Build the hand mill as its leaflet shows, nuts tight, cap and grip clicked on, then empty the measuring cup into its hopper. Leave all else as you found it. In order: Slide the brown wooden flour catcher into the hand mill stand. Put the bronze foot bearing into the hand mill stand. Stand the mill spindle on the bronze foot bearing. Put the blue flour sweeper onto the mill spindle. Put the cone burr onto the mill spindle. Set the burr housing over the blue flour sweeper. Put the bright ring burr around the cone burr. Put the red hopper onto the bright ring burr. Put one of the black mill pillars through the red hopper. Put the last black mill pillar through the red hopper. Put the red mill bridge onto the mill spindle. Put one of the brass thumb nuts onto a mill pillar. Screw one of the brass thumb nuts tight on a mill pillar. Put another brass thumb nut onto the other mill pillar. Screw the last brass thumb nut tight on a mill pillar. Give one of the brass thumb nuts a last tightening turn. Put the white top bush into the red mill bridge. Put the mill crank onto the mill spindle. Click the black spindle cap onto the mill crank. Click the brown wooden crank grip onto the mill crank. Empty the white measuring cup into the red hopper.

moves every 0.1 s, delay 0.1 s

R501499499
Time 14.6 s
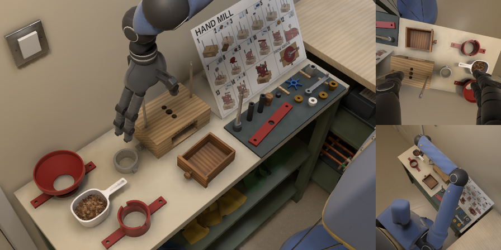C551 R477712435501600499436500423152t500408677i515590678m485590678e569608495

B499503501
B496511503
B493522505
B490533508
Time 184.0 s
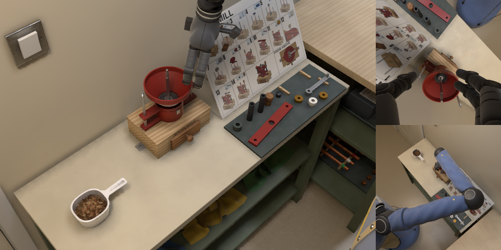C551 R508711470488599502481500402085t500440677i515548677m485547676e608583512

R519518503499500497500t500509500i500487484m500488486e511529513
R518520504500500497500t500511496i500489489m500489491e509526511
R517520503500501498500t500512490i500490494m500491496e508519508
R517521502499501498500t500512486i500498498m500497499e508515506
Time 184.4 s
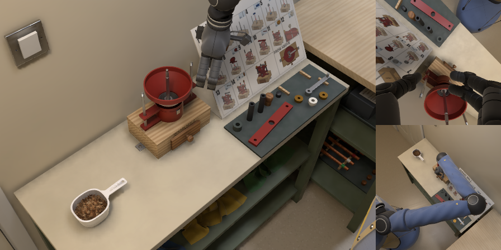C551 R516720473491600501481500402056t500453674i515532661m485531661e612593516

R517521503499500498500t500512486i500496499m500497500
R517521504500500498500t500510491
R517520503500500498500t500508496
R517520502499500498500t500503501i500499500e511523508
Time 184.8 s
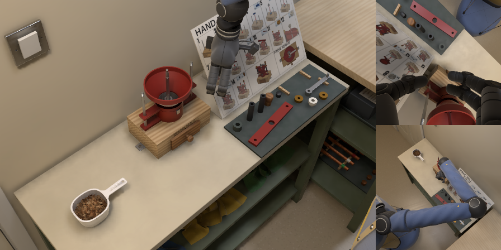C551 R523729474494600500480499402037t500468659i515527660m485527660e616598518

R518520503499500498500t500497503i500497499m500496499e514528509
R519520503500500498500t500502500i500499500m500499500e514525508
R519519502500500498500
R520517501500501498500
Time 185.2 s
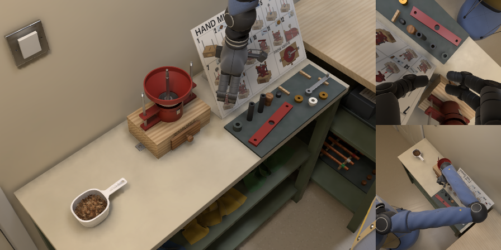C551 R531739476497600499480499402034t500469660i515526660m485525660e620608521

R521516501499500498500m500501500
R523515501499500498500
R524513501
R522510500e519516503
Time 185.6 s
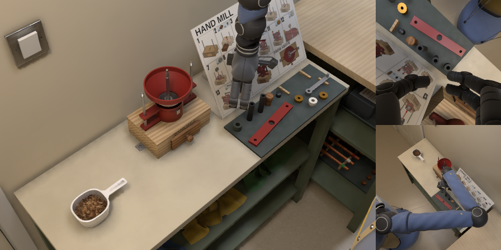C551 R541746477500600498480498402032t500472659i515526660m485526660e626613523

R519508499500500499500e522520505
R512504499e514516503
hold
hold
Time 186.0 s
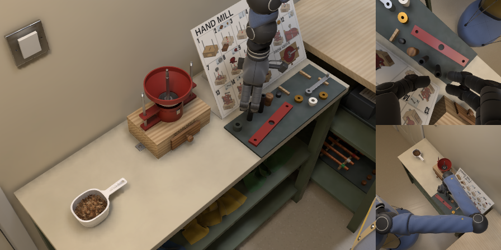C551 R547749477501600498480498402032t500472659i515526660m485526660e634619524

hold
hold
hold
R500506499
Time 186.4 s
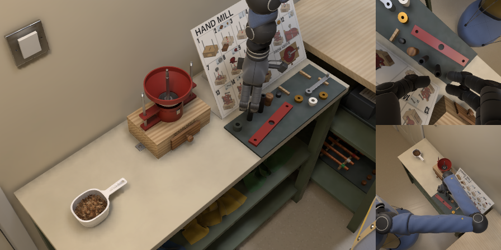C551 R547749477501600498480498402032t500472659i515526660m485526660e633619524

R499514498500501501500
R499517498
R500515499
R500508499
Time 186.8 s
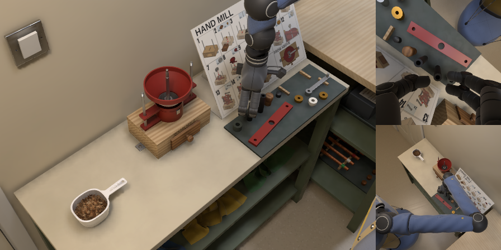C551 R547755477500600498479498402032t500472659i515526660m485526660e632622525

hold
hold
Rt500504500i500496500m500496500
Rt500505500i500495500m500495500
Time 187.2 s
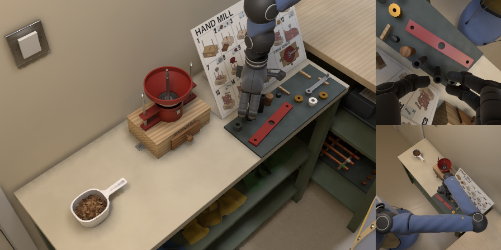C551 R547757477500600498479498402032t500472659i515526660m485526660e632624525

Rt500505500m500495500
Rt500503500i500495500m500495500
Rt500503500i500495500m500495500
Rt500503500i500495500m500495500
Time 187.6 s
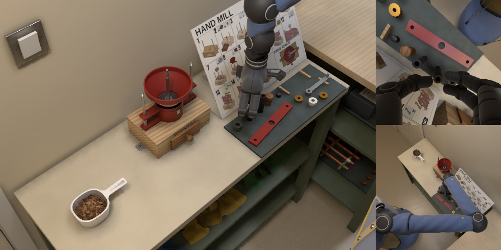C551 R547757477500600498479498402020t500477659i515520660m485520660e632624525

Rt500504500i500495500m500495500
Rt500504499i500495500m500495500
Rt500504499i500495500m500495500
Rt500499500i500501500m500495500
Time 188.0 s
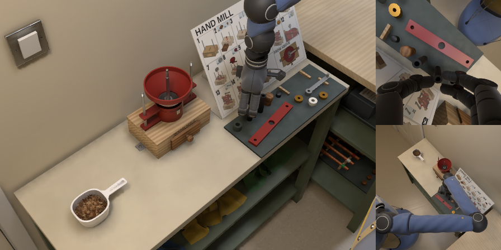C551 R547757477500600498479498402011t500481659i515515660m485514660e632624525

Rm500495500
Rm500495500
Rt500505498i500496499m500498499
Rt500510496i500492497m500496497
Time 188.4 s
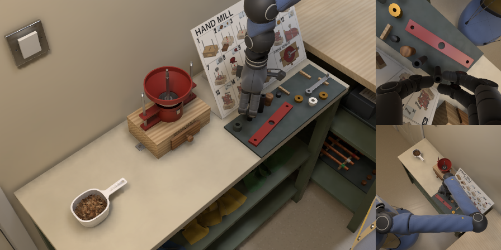C551 R547757477500600498479498402010t500480659i515516660m485508660e632624525

Rt500512493i500489495m500494495
Rt500510494
Rt500511494i500488494m500496498
hold
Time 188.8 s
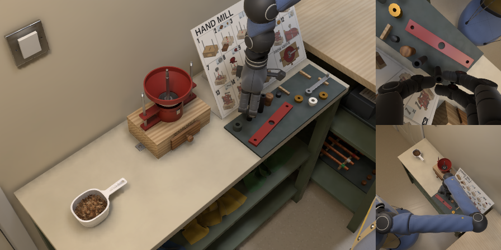C551 R547757477500600498479498402003t500483658i515516661m485502655e632624525

Ri500487494
R501497498
R501487498
R498475498e505487499
R490463494500499500500e496480497
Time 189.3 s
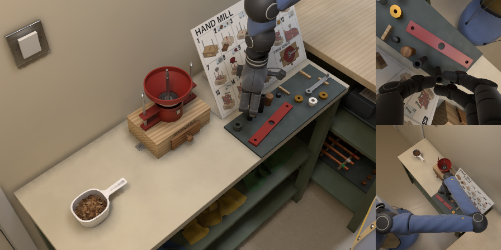C551 R547755477500600498479498402002t500484659i515516661m485501655e633623525

R480456489500498499500e485476496
R469455485500496499500
R463456483500494499500
R460458482500492499500
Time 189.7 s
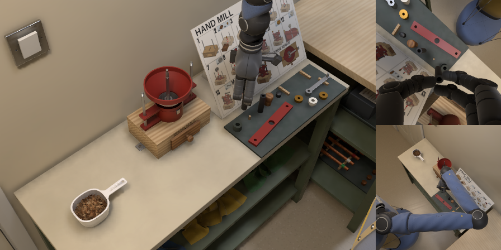C551 R539738473500600498482498402002t500484659i515516661m485501655e627613523

R459458482500491500500e464474489
R458460482500491500500e463473487
R457460482500491500500
R455463483500490500500
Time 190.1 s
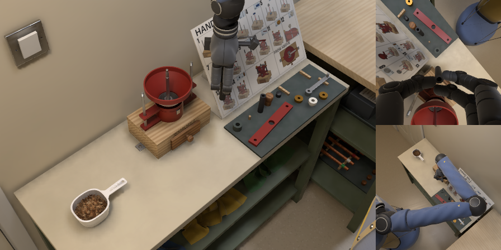C551 R521721467501600498495498400002t500484659i515516661m485501655e610601518

R454465483500490500500e461475480
R452468484500489500500e458463472
R450469485501488500500e458465470
R448473486501487501500e458478472
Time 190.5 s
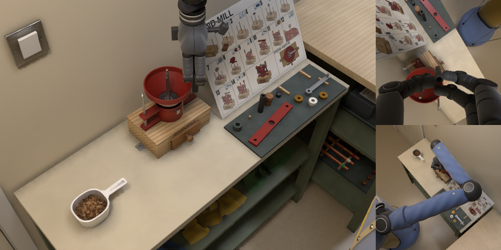C551 R501706460501600497510497401002t500484659i515516661m485501655e592588508

R447480487500486501500e458489474
R447488491500487501500e458495475
R452496493500490501500t500510495i500486493e461500477
R469506495500494501500
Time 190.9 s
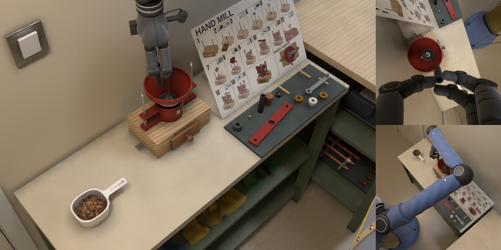C551 R478698455502600498530497405002t500484659i515516661m485501655e573580496

R487512497
R499509499501500501500
hold
hold
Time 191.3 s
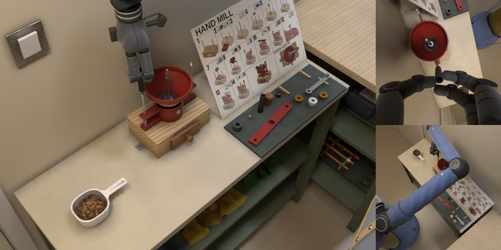C551 R469701455502600498535497406002t500484659i515516661m485501655e566582493

hold
hold
hold
hold
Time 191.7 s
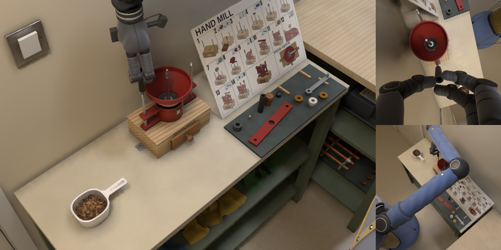C551 R469701454501600498535498406002t500484659i515516661m485501655e566582493

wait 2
R499503499499500500500
R498506500
R499505500
hold
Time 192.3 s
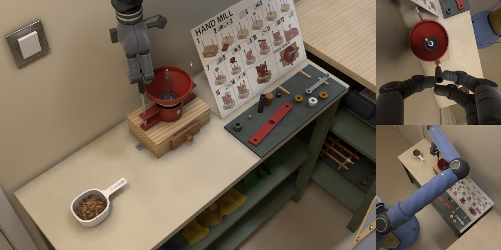C551 R469703455501600497535497406002t500484659i515516661m485501655e566584493

hold
Ri500485492
hold
R500500498
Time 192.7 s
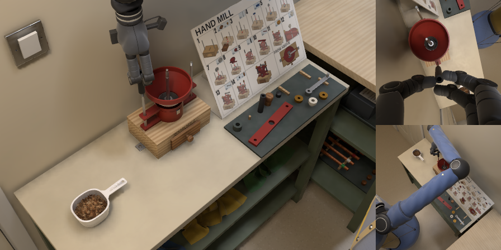C551 R468703455501600497535497406002t500484659i515516661m485501655e566584493

hold
R501500498
R501500498
R501501498
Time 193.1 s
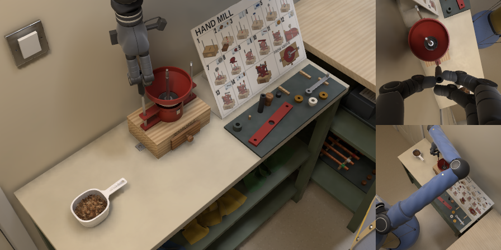C551 R468704455501600497535497406002t500484659i515516661m485501655e565584493

hold
R500500499
R500500499
R500501498
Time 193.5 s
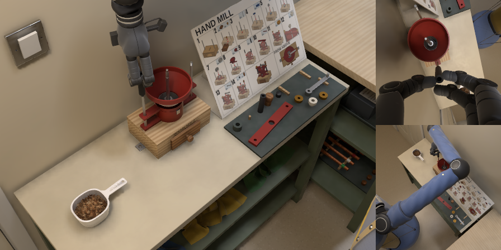C551 R469705455501600497535497406002t500484659i515516661m485501655e565585493

hold
R500500498
R501500499
R501502499
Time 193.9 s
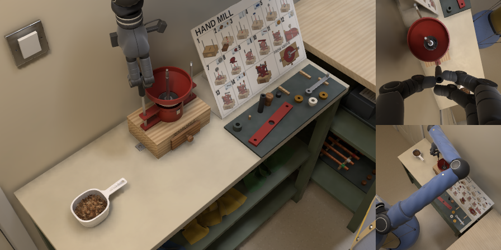C551 R468706455501600497535497406002t500484659i515516661m485501655e565585493

R500503499
R500504498
R500504498
hold
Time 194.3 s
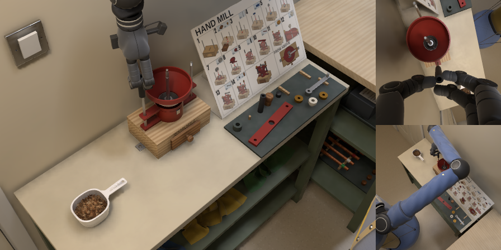C551 R468707455501600497535497406002t500484659i515516661m485501655e565586494

R501501499
hold
hold
hold
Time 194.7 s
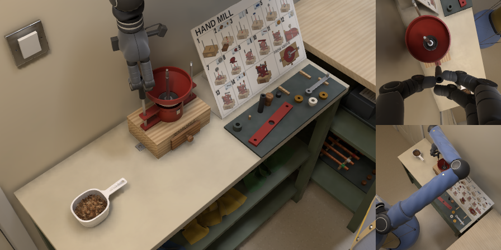C551 R469709455501600497535497406002t500484659i515516661m485501655e565587494

R500510498
R500522498
R500530499e493519503
R500531499e493518502
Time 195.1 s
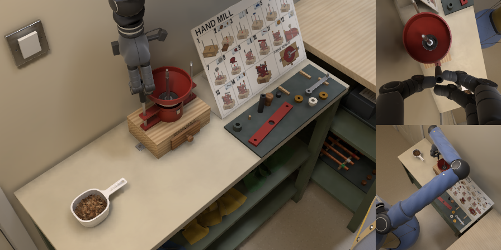C551 R469714455502600497535497406002t500484659i515516661m485501655e563590494

R501525498
R501515498
R501509498
R501508498
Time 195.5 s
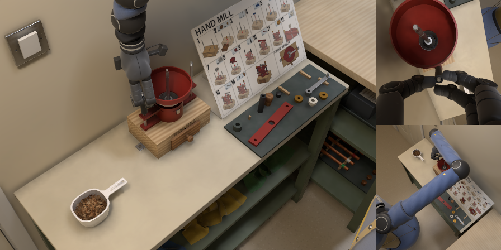C551 R468725455502600497535497406002t500484659i515516661m485501655e561596495

hold
R500501498
hold
hold
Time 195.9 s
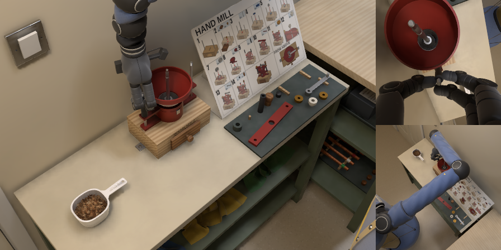C551 R469727455501600497535497406002t500484659i515516661m485501655e560598495

Rt500507496i500488493
R500500499t500502499i500496498
Rt500499500i500501500m500501500
R501498499t500498500i500502500m500502500
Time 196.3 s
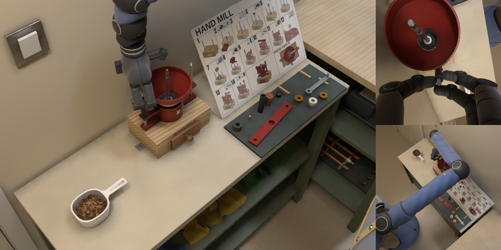C551 R468727455501600497535497406003t500484659i515516661m485501655e560598495

R501496498t500496500i500504500m500504500
R500495498t500495500i500504500m500505500
R500493499t500492500i500508500m500516503
R500491499t500495499i500504499m500516503
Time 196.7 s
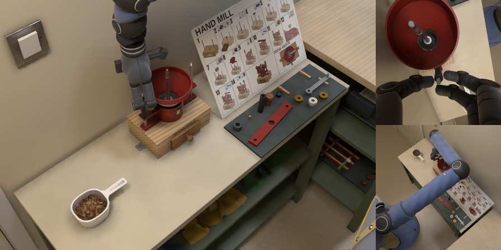C551 R468726455501600497535497406012t500479659i515520661m485506655e561597495

R501488498t500498499i500501499m500513503
R501487498m500507502
R500491499
R500496499
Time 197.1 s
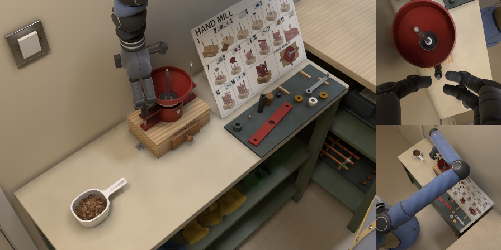C551 R469722455501600497535497406024t500476658i515523660m485521659e562595495

Rm500501501
hold
R501497499t500496500i500504500m500504500
R505488500m500504500
R510478502500502500500t500497500i500503500e512488504
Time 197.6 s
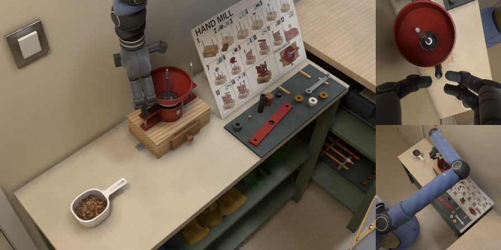C551 R469721455501600497535497406026t500475658i515523660m485523660e562595495

R524471507500506500500e526484511
R538470512500511500500e538487518
R548477517500516500500e547494524
R553488519500520499500e550501526
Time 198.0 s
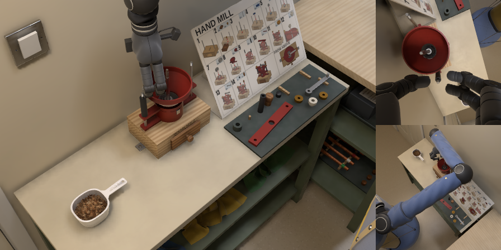C551 R478711458501600498526498404032t500472658i515526660m485526660e573588500

R554502519499522499500e549510526
R553514518500522499500e549517526
R551524517500520499500e544522523
R549530516500519499500e542525521
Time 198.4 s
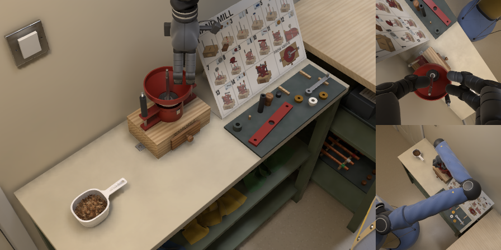C551 R501711467500600497495497400032t500472658i515526660m485526660e596591511

R547533515500518499500e541527519
R546535515500518499500e539528516
R545536515500518499500e541527515
R545537515500517500500
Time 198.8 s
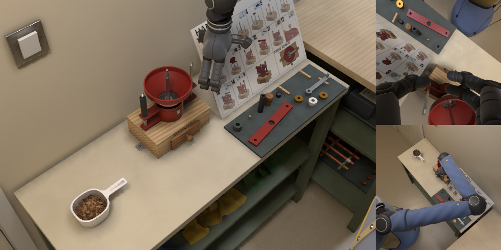C551 R522725474500600497468497405032t500472658i515526660m485526660e614601519

R544535515500517500500
R546534515500518499500
R544528515501516500500e546523506
R542523514501514500500e544518503
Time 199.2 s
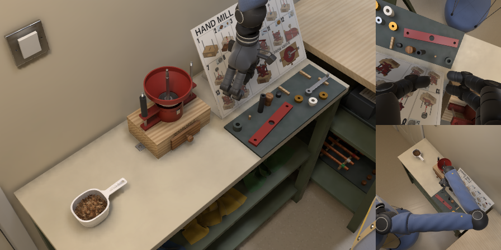C551 R541741481500600497444497417032t500472658i515526660m485526660e632613523

R533515511500509500500
R523509506
R511503503
R503500500
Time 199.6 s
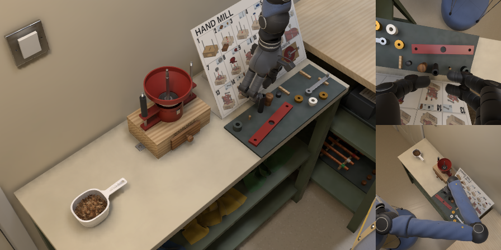C551 R556749486499600497433497426032t500472658i515526660m485526660e648619524

hold
hold
hold
R501506499e502509501
